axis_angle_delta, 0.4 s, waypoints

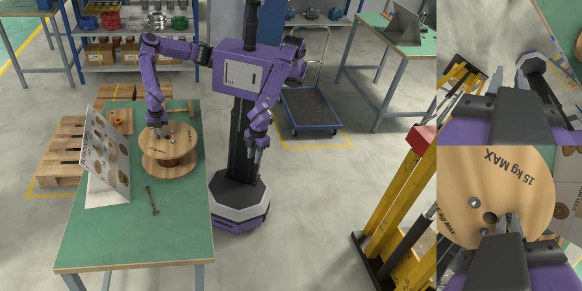R 522 -267 1026, 0 0 -100, 61 -79 0, 12. L 573 213 1114, 0 0 -100, -44 -90 0, 28. Base. Camera 1500 407 1981, -71 -27 -66, -38 92 3

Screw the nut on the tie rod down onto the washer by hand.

right position: 0.0 0.0 0.1; rotation: 0.01 0.00 -1.00 62.5; gripper: 0.0
left position: 0.0 0.0 0.0
base: 0.0 0.0 0.0
